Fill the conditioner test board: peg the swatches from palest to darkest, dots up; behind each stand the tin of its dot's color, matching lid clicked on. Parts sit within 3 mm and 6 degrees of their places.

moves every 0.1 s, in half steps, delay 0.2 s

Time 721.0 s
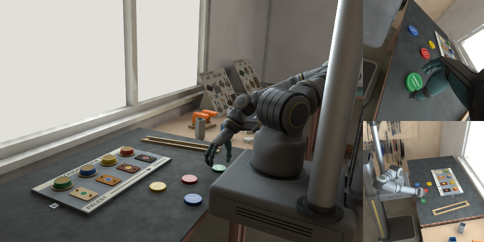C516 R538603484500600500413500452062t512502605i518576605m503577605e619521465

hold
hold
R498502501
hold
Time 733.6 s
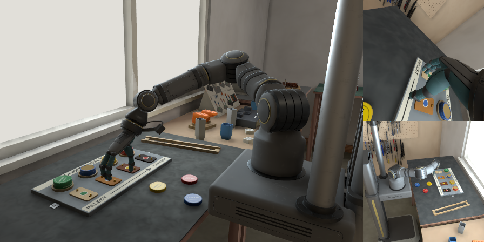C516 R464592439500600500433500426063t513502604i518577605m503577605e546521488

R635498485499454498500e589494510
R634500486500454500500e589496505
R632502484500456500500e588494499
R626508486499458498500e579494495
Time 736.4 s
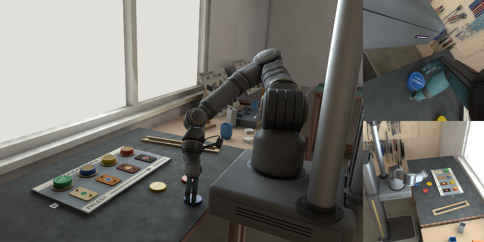C516 R513606433500600500484500401063t513502604i518577605m503577605e574520491

hold
hold
Rt500503500i500496500m500497500
Rt500505500i500494500m500495500
Rt500505500
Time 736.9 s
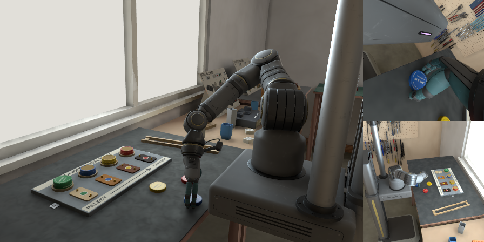C516 R513607433500600500484500401063t513502604i518577605m503577605e573520491

Rt500505500i500494500m500495500
Rt500505500m500495500
Rt500501500i500499500m500498500
Rt500504500i500497500
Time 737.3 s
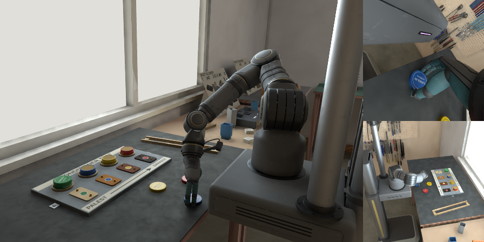C516 R513607433500600500484500401051t513507604i518570605m503571605e573520491

Rt500507500i500495500m500499500
R498498501
R498490501t500507500i500494500m500498500
R498476501
R493454504500502500500m500498499
R480434509500506500500
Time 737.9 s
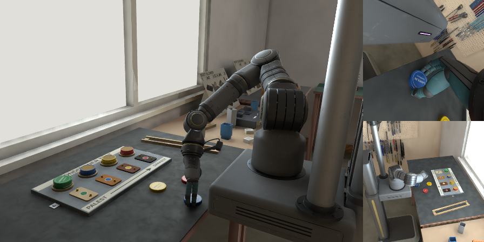C516 R513607433500600500484500401048t513509605i518569605m503569606e573520491

R449428521500516500500t501507499
R417434533500526500500
R388456543500534500500
R375476548500538500500
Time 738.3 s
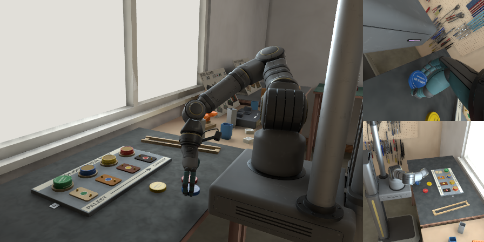C516 R510598434500600500481500402047t513509605i518568605m503568605e576517490

R369490550500540500500
R367498551501540502500
R366500552501540502500
R366502552501540502500
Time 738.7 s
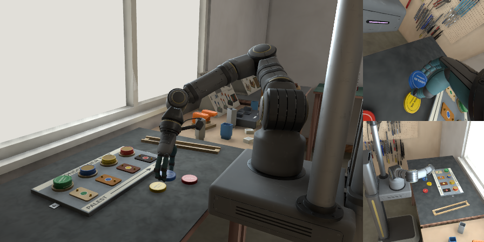C516 R491592441501600500462500408047t513509604i518568605m503569605e567516490

R366500552501542502500
R367500553501542502500
R368500552501542502500
R368502552501542502500
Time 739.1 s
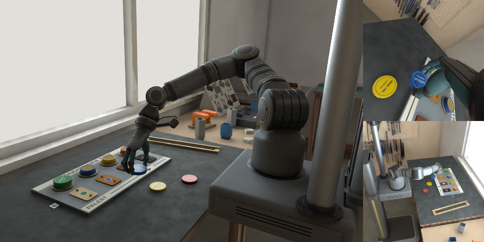C516 R470592449501600500442500418047t513509604i518568605m503569605e553517489

R370502551501540502500
R374504549501538502500
R388508546501536502500
R404516538501530502500
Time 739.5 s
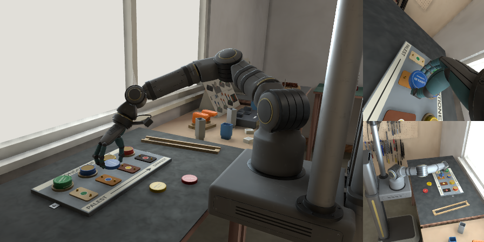C516 R448592458501600500425500434047t513509604i518568605m503569605e539520485

R433520528501522502500
R459522517501514502500
R482516508
R493510504
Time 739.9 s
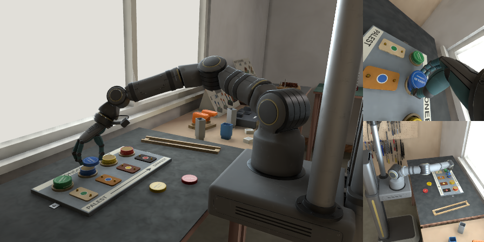C516 R431594464500600499414500448047t513509604i518568605m503569605e527526479

hold
hold
hold
hold
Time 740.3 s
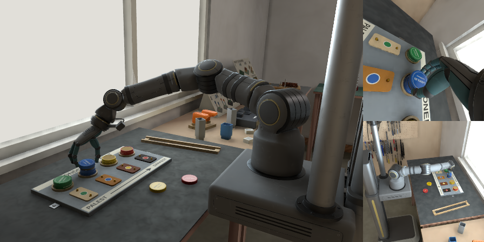C516 R429596465500600500413500451047t513509604i518568605m503569605e525528478

hold
R503498501
Rt502507500i499494499m500499500
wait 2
R503506501
R503514501
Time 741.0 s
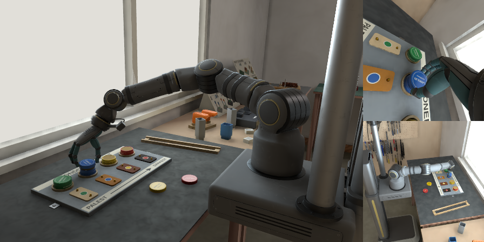C516 R429596465500600500413500451047t514509604i517568605m503568605e526528478

R504520500
R503520501
Rt499507500
R501508502
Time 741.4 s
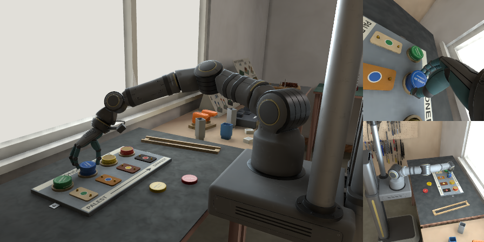C516 R429598465500600500413500451047t514509604i517568605m503568605e526529478

hold
hold
hold
Rt500506500i500496500
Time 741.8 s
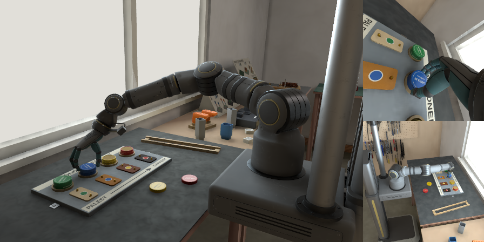C516 R429600465500600500413500451047t513509605i517568605m503569605e526530479

Rt500502500i500499500m500499500
Rt500499500i500501500m500501500
Rt500498500i500501500m500502500
Rt500498500i500502500m500502500
Rt500497500i500502500m500503500
